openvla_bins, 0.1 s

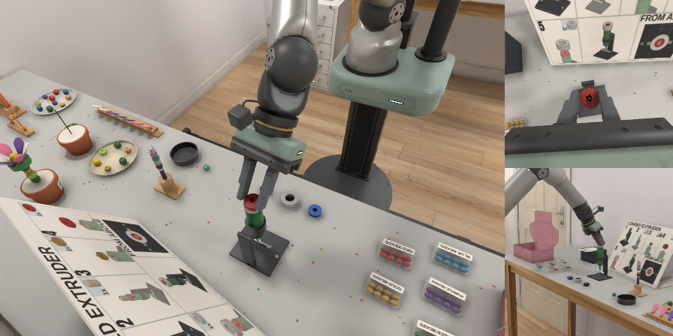R 0 51 528, -26 90 35, -79 -40 46, 30. Camera 611, -9 -66 -74

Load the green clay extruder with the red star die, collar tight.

128 128 128 128 128 128 99
